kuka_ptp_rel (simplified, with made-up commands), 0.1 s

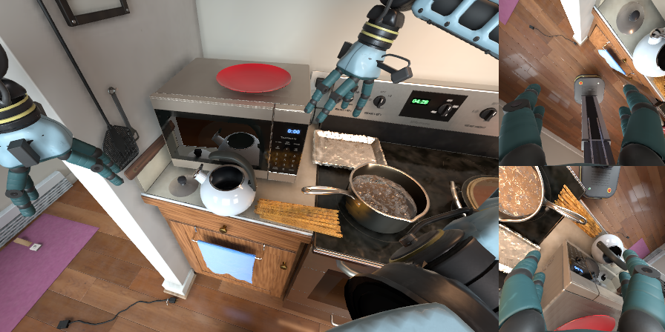R joints 10 110 10 97 -56 98 101, 396 -421 346, 11 21 -97, -3 98 21, 112, tips 19 -66 131, 19 66 131, -19 66 131, -19 -66 131. L joints 115 30 -95 87 -69 98 -33, 484 110 298, 0 0 -100, 0 -100 0, 112, tips 19 66 131, 19 -66 131, -19 -66 131, -19 66 131. Torso joints 795. Camera 124 -43 579, 62 -36 -70, -50 -87 0

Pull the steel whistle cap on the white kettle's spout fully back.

R: PTP_REL {A1 6.19, A2 -1.68, A3 -6.51, A4 2.06, A5 0.97, A6 -1.19, A7 -3.16}
